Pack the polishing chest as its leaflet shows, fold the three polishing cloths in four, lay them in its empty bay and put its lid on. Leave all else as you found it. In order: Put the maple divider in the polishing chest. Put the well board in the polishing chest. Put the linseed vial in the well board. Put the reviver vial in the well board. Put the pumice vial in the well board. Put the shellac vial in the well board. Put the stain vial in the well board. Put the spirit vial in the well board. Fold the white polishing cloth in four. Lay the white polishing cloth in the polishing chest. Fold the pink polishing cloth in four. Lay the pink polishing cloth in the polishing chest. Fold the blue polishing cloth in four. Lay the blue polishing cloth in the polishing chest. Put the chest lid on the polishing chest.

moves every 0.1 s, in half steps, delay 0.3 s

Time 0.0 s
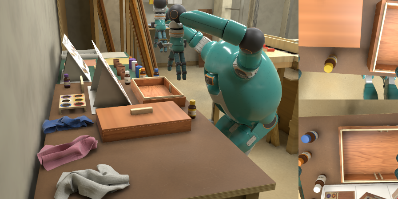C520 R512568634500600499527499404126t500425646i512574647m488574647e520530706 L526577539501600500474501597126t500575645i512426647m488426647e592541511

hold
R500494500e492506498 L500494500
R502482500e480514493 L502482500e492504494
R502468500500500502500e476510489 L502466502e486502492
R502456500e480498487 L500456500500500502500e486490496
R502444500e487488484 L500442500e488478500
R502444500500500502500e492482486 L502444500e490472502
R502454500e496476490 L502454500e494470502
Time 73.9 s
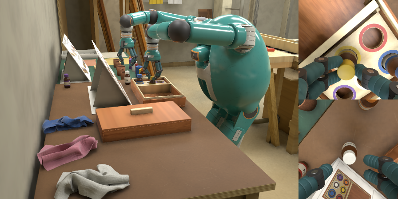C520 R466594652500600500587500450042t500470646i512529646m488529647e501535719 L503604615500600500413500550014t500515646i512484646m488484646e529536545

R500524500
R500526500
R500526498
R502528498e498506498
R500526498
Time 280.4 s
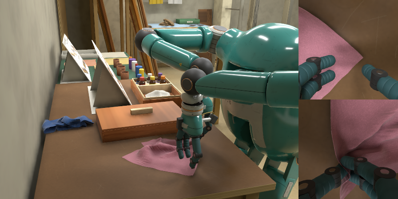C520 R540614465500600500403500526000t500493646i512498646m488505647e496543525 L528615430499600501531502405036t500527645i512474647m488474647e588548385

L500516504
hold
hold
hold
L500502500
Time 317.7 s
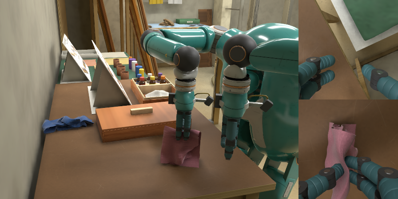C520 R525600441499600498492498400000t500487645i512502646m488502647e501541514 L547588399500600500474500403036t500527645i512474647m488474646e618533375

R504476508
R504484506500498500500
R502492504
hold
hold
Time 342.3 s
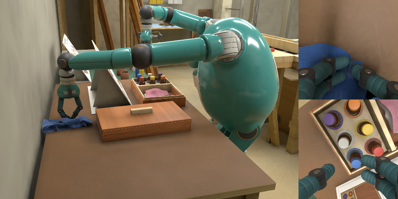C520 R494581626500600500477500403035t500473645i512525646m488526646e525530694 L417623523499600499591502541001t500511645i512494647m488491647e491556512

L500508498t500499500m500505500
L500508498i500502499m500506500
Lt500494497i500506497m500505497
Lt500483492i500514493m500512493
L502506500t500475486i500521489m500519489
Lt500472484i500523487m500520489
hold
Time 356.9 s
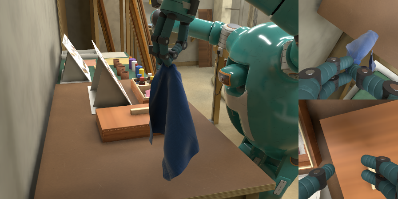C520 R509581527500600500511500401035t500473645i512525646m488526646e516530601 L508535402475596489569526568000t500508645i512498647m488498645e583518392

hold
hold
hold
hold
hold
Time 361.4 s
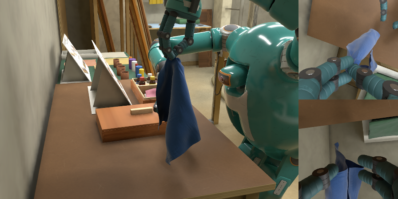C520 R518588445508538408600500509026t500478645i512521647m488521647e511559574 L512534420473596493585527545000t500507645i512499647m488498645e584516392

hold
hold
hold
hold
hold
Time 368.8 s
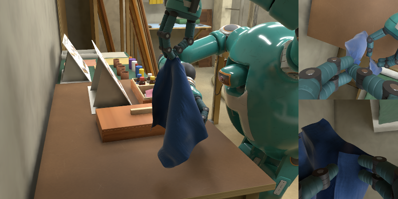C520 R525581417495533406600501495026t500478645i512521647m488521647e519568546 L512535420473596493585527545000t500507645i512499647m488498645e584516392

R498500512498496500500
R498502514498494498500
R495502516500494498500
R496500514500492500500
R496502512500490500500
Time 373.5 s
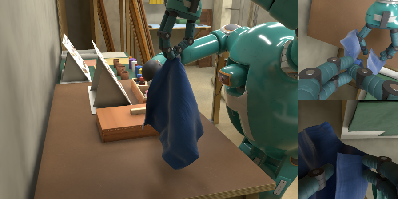C520 R522581419535537414593500538038t500472645i512527647m488527647e520565542 L512535420473596493585527545000t500507645i512499647m488498645e584516392

R506500502t500504500i500495500m500495500
R506500502t500504500i500495500m500495500
R506500502502500500500t500504500i500495500m500495500
R506502504t500504500i500495500m500495500
R506500504t500504500i500495500m500495500
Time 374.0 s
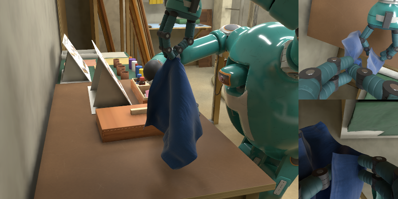C520 R523581420535537414593500538024t500478645i512519647m488519647e519565543 L512535420473596493585527545000t500507645i512499647m488498645e584516392

R508500502t500504500i500495500m500495500
R508500502t500504500i500495500m500495500
R506500502t500504500i500495500m500495500
Rt500504500i500494500m500495500
Rt500504501i500494500m500495500
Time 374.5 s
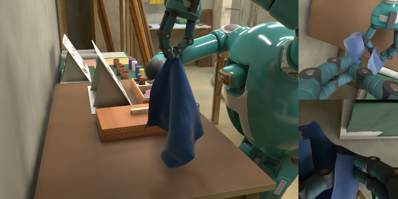C520 R525581421535538414593499538011t500484645i512512647m488512647e518565545 L512535420473596493585527545000t500507645i512499647m488498645e584516392

Rt500504501i500494500m500495500
Rt500505500i500494500m500495500
Rt500506500i500495500m500494500
Rt500506499
Rt500505499
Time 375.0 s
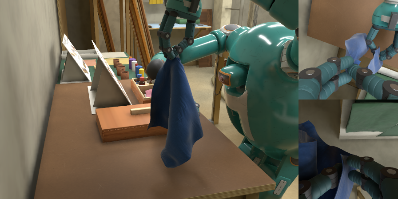C520 R526581421535538414593499538000t500490646i512505647m488506647e518565545 L512535420473596493585527545000t500507645i512499647m488498645e584516392

Rt500513494i500489495m500490495
Rt500522488i500482490m500482490
Rt500529482i500476486m500476486
Ri500478487m500477487
hold
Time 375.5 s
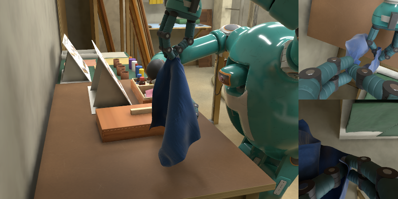C520 R526581421535538414593499538000t500492647i512503648m488504648e518565545 L512535420473596493585527545000t500507645i512499647m488498645e584516392

Rt500526484
hold
hold
hold
hold
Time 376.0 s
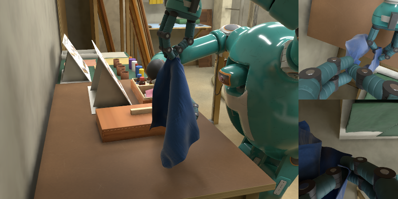C520 R526581421535538414593499538000t500494645i512498645m488503647e518565545 L512535420473596493585527545000t500507645i512499647m488498645e584516392

hold
hold
hold
hold
hold
hold
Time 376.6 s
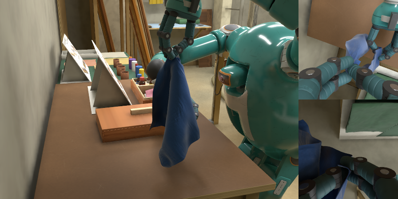C520 R526581421535538414593499538000t500494645i512498645m488503647e518565545 L512535420473596493585527545000t500507645i512499647m488498645e584516392

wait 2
R498500508502502502500 L500500500504486500500
R495498516506502504500 L500500500508472502500
R493496522508502504500e485470519 L500500500508466502500
R495494522510502504500 L500500498508466502500
R493492524510502504500 L500500498510466502500
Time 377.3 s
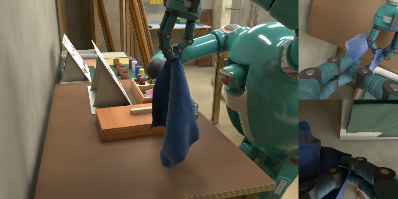C520 R525580423533541415593500537000t500494645i512498645m488503647e517563547 L512534420473596493578526557000t500507645i512499647m488498645e584516392

R491492524510502504500i500483490 L500500498510468502500
R491494524510502504500 L498500500510468502500
R491492524512502506500 L498500500510466500500
R493490524512502506500 L500500500510466500500
R491488526512504506500 L500500498508468502500
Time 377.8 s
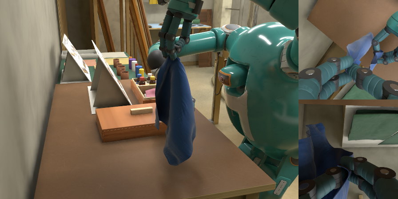C520 R523579429530549418594501535000t500494645i512497645m488503647e514555552 L512535419474596493559522578000t500507645i512499647m488499645e584516392

R491490526512504506500 L500502498508468502500
R489488526512502506500 L500504498510466502500
R489490526514502504500 L498506498510466502500
R489492526514502504500e500460510 L498506498508468500500
R489492526514504506500e500460510 L500508500508468500500
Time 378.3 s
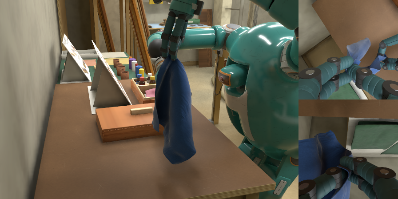C520 R520576436525559423595503532000t500494645i512497645m488504648e512546556 L512535419475596493531515594000t500507645i512499647m488499645e584516392

R489490524514504506500e502466508 L500510500510466502500
R489494524514502506500e502472506 L500514498510466502500
R487492524514502506500 L500512498508468502500
R487496524514504506500 L498516498508468500500
R487494522514504508500 L498516498510466500500
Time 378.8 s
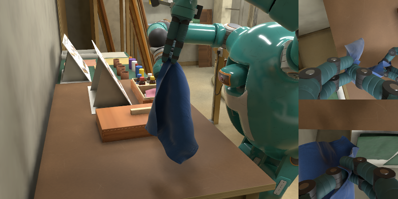C520 R517574444518571432595504530000t500495645i512497645m488504648e513537558 L511538419475597493497506600000t500507645i512499647m488499645e585516392

R487494522516504509500 L500518498510466502500
R489494522516504507500 L500518498508466502500e508500498
R487496520514504506500 L500520498508466500500e506498498
R485496519514504508500 L498520500508468500500
R487494518516502509500 L498520500508468502500
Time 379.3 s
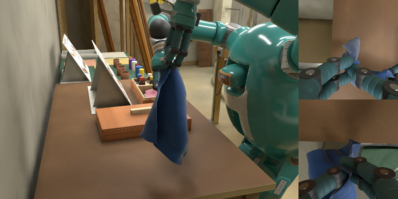C520 R514573449512579440596506528000t500495645i512497645m488504648e513530559 L511542418476597493469499595000t500507645i512499647m488499645e586517391

R487496518516504507500 L500522498508466502500
R487494516514504506500 L500522498508466500500
R487494516514504506500 L498522498510468500500
R488492514516504509500 L498522498510468502500
R490492512516504509500 L500522498508466502500
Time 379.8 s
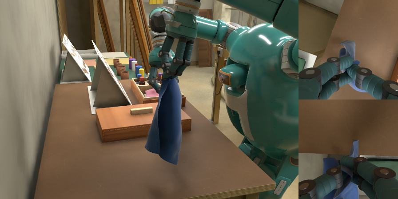C520 R510572454504587451596509526000t500495645i512498646m488504648e515524558 L511548418477597493441492580000t500507645i512499647m488500645e587518390

R490490512514502506500 L500520498508466502500
R488492512514502506500 L500520498508466500500
R488490510514504506500e515474485 L498520500508466500500
R488490510514504506500 L498518500508468500500
R488488508514504506500 L500516498508468502500
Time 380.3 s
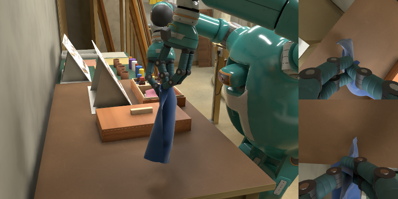C520 R507570458497593463596513524000t500495645i512498645m488504648e518519554 L511554417478597494419485557000t500507645i512498647m488500645e588520389

R490486506514504506500 L500516498508466502500
R490484506514502506500 L500516498508466500500
R490484504514502506500 L500514500508466500500e500496498
R490484504512504506500 L498512500508466502500i500522487e504496500
R492482502512504506500 L498510498508468502500
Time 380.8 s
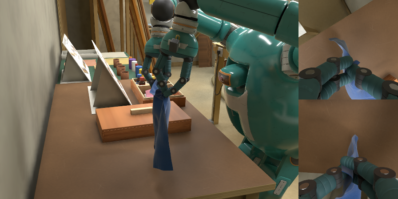C520 R503566461490597477596516523000t500495645i512498645m488504648e522514549 L511559417479598494405481525000t500506645i512498647m488500645e588521389

R492482502512502506500 L500510498508468500500
R492482500512502506500 L500508498508466500500
R490480500510504506500 L500506498506466500500
R492482500510504504500 L500504500506468502500
R492480500510502504500 L500504498506472502500
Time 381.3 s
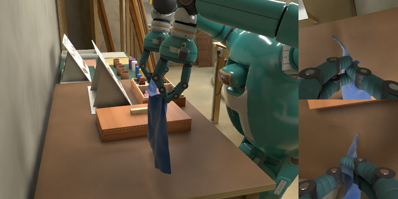C520 R501562461484598488596519522000t500495645i512498645m488504648e526511542 L510561417479598495402479493000t500506645i512498648m488501645e588521388

R494480496510502504500 L500504498506478500500
R494480496510502504500 L500502498502486500500
R494482498508502504500 L498500500
L498498500500500500500
R498498500 L500500500
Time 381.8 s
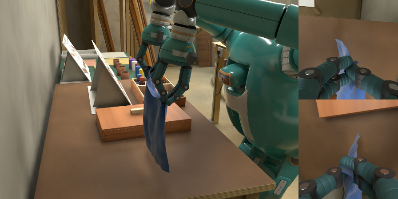C520 R499557461480598496595520522000t500495645i512498645m488504648e531509535 L510562417480598494406479473000t500506645i512498648m488501645e588522388

R500500500
L500500500
hold
hold
hold
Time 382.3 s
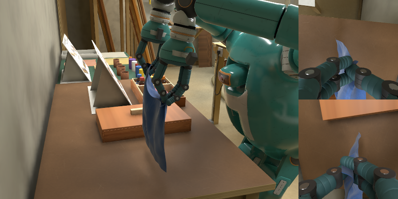C520 R498556461479598498595521522000t500495645i512498645m488504648e532509533 L510562417480598494406479473000t500506645i512498648m488501645e588522388

hold
hold
hold
R500502500
R504506500 L504506500
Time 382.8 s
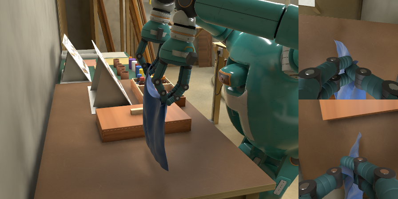C520 R498556461479598498595521522000t500495645i512498645m488504648e532509534 L510562417480598494406479473000t500506645i512498648m488501645e588522388

R508514502 L510514500500500498500
R514522504502498498500 L516522501502500496500
R516528507 L520528501502498496500
R518532507500498498500 L522530501502498496500
R520532507500496498500e489500516 L522530501502500496500
R522530507500496496500 L522528503502500494500
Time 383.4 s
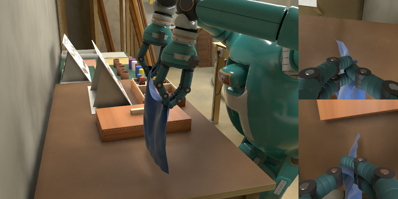C520 R501559462480598498595520523000t500495645i512498645m488504648e530510536 L513566417481598495406481473000t500506645i512498648m488501645e590523387

R522528507500498496500 L524528503500500494500
R524526507500498496500 L524524505500500494500
R526526507502498496500 L526524507502500494500
R526524507502496496500 L528524507502500494500
R528524507 L528524507502498494500
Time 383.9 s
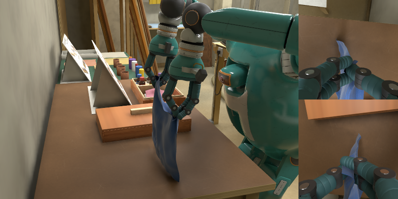C520 R506568463482598498595518525000t500495645i512497645m488504648e527511540 L519573417486599496405485472000t500506645i512498648m488501644e594524386

R528524507500498496500 L526524507502498494500
R526526507500496496500 L526526507502500494500
R524526507502496496500e496504508 L526526507502500494500
R526526507502498496500e498502502 L526526507502500494500
R526526507500498496500e496504502 L526526505502500494500
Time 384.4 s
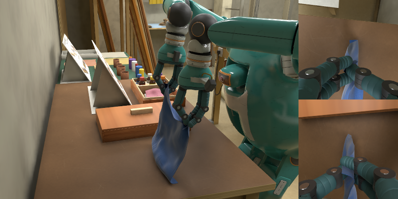C520 R514574465486599498595514528000t500495645i512497645m488504648e525513542 L526580419491600497405491471000t500506645i512498648m488501644e598525385

R526526507500496496500e494508504 L524526507502500494500
R524526507500496496500e496504506 L524526507502500494500
R524528507e496506502 L524526507500500494500
R524528507502498496500 L526526507500498494500
R526526507502496496500 L524526507502498496500
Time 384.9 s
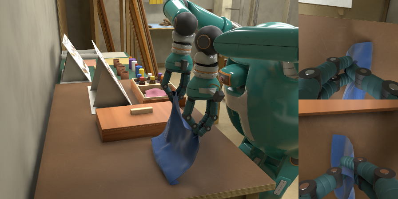C520 R521581467489599498594511531000t500495645i512497645m488504648e524514543 L533587421496600499404496472000t500506645i512498647m488501644e600526384

R526526507500496496500 L524526507502500496500
R526526507 L524526507502500494500
R526526507500498496500 L526524507502500494500
R526524507502496496500 L526522507502500494500
R528520507502496496500 L528520507502500494500
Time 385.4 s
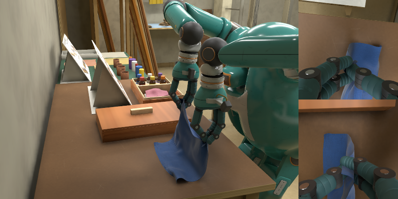C520 R528589469492600498594508533000t500495645i512497645m488504648e523516543 L541595423502600501404502471000t500506645i512498647m488501645e603528383

R532516507502496496500 L532516507502500492500e510494500
R532512509500496496500 L534512509502500492500
R534510509500496496500 L532508509502498492500
R534510509500496494500 L534510509502498492500
R534508509502496494500e502496498 L534508509502500494500
